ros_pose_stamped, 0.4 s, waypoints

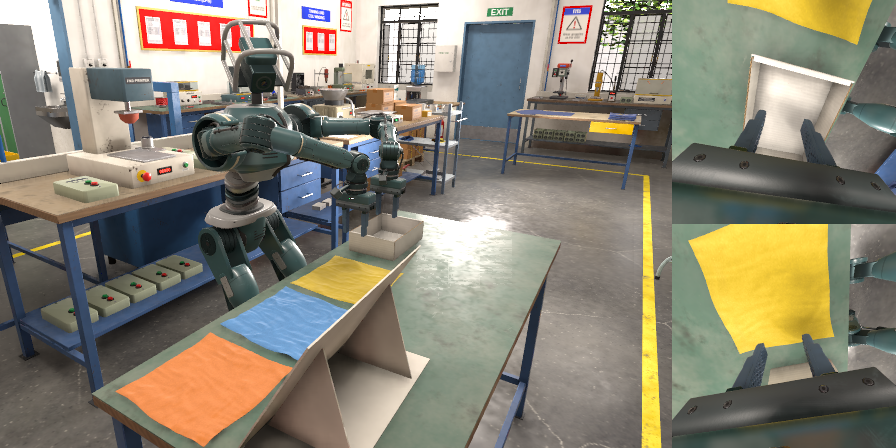R 488 -105 138, 0 0 -100, -100 -1 0, 50. L 492 102 139, -1 0 -100, -100 -1 1, 50. Base. Camera 1125 -1246 621, -50 80 -33, 85 53 1
right_pose: {position: {x: 0.4877, y: -0.1053, z: 0.1380}, orientation: {x: -0.709, y: 0.705, z: 0.001, w: 0.001}}
right_gripper: {position: 0.0499}
left_pose: {position: {x: 0.4923, y: 0.1016, z: 0.1390}, orientation: {x: 0.709, y: -0.705, z: -0.002, w: 0.002}}
left_gripper: {position: 0.0497}
base: {forward: 0.0000, left: 0.0000, turn_left: 0.000}

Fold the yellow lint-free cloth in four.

right_pose: {position: {x: 0.4875, y: -0.1052, z: 0.1381}, orientation: {x: -0.709, y: 0.705, z: 0.001, w: 0.001}}
left_pose: {position: {x: 0.4923, y: 0.1015, z: 0.1389}, orientation: {x: 0.709, y: -0.705, z: -0.002, w: 0.002}}
base: {forward: 0.0009, left: -0.0619, turn_left: 0.000}
